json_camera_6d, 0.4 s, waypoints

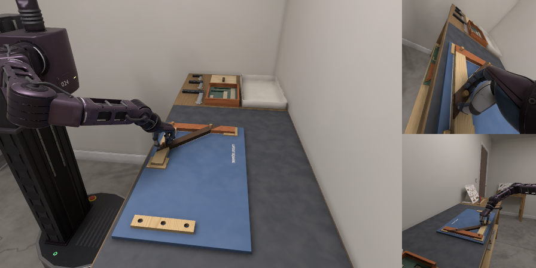R -135 34 903, 2 83 55, 60 -45 66, 32, tips 12 14 104, 20 59 105, 6 59 105, -8 34 55, -19 34 49. Base. Camera 1406, 1 -85 -52
{"arm": {"position": [-0.135, 0.034, 0.903], "rotation": [-0.803, -0.314, 0.506, 0.595, -0.453, 0.663], "gripper": 0.032, "thumb": [0.012, 0.014, 0.104], "index": [0.020, 0.059, 0.105], "middle": [0.006, 0.059, 0.105], "ring": [-0.008, 0.034, 0.055], "little": [-0.019, 0.034, 0.049]}, "base": [0.000, 0.000, 0.000]}

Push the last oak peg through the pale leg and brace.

{"arm": {"position": [-0.134, 0.006, 0.881], "rotation": [-0.803, -0.314, 0.506, 0.595, -0.455, 0.662], "gripper": 0.038, "thumb": [0.013, 0.013, 0.104], "index": [0.020, 0.063, 0.105], "middle": [0.006, 0.062, 0.105], "ring": [-0.008, 0.034, 0.054], "little": [-0.018, 0.033, 0.050]}, "base": [0.000, 0.000, 0.000]}
